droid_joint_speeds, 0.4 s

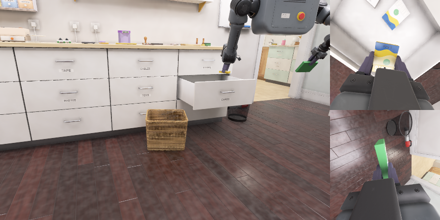R joints -54 32 62 131 -70 -15 -26, 257 -499 715, 57 7 -82, 81 11 57, 19. L joints 23 -4 -19 82 -36 -103 102, 532 84 612, 14 16 -98, 74 -68 0, 59. Torso joints 218. Base. Camera -1237 864 836, 94 -13 -31, -13 -99 2

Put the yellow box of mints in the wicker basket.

[0.34, 0.59, -0.56, -0.02, 0.01, -0.07, 0.15, 1.00, 0.00, 0.00, 0.00, 0.00, 0.00, 0.00, 0.00, 0.47, 0.000, 0.000, 0.000, 0.000]
